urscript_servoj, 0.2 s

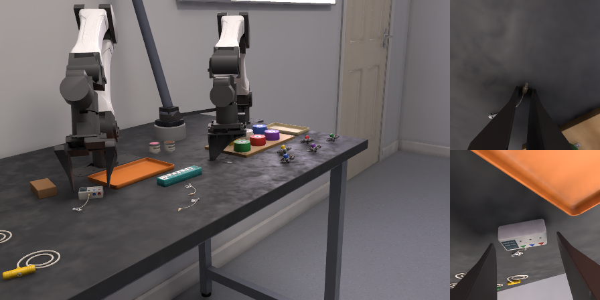R joints -45 -27 150 27 87 -6, 223 -456 826, 40 -32 -86, 62 79 -1, 70. L joints 58 39 77 61 92 96, 267 -103 813, 6 -3 -100, -61 79 -6, 16. Camera 1032 -981 1165, -61 74 -28, 78 63 -2
servoj([-0.7854, -0.4736, 2.6142, 0.4642, 1.5132, -0.1078]) # right
rq_move(17) # right
servoj([1.0109, 0.6780, 1.3450, 1.0608, 1.5998, 1.6717]) # left
rq_move(202) # left

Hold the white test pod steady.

servoj([-0.7659, -0.3374, 2.5307, 0.5153, 1.5377, -0.0948]) # right
servoj([1.0109, 0.6780, 1.3450, 1.0608, 1.5999, 1.6726]) # left
